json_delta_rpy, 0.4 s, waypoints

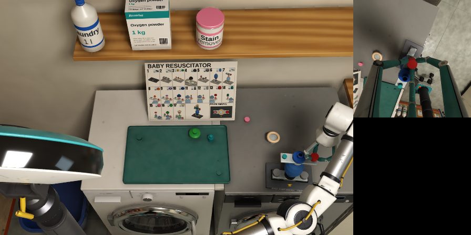R 485 -723 225, 1 0 -100, -99 16 -1, 24, tips 0 -18 199, 16 9 199, -16 9 199. Base. Camera -194 -260 1564, 54 5 -84, 4 -100 -4

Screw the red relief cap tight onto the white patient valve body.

{"arm": {"position": {"x": -0.6, "y": 0.7, "z": 1.8}, "rotation": {"roll": -0.1, "pitch": 0.3, "yaw": -61.6}, "grip": 0.05, "thumb": {"thumb_x": 0.0, "thumb_y": 14.0, "thumb_z": -4.4}, "index": {"index_x": -20.9, "index_y": -9.1, "index_z": -8.0}, "middle": {"middle_x": 18.2, "middle_y": -11.9, "middle_z": -8.0}}, "base": {"forward": -0.5, "left": 0.6, "turn_left": 0.0}}
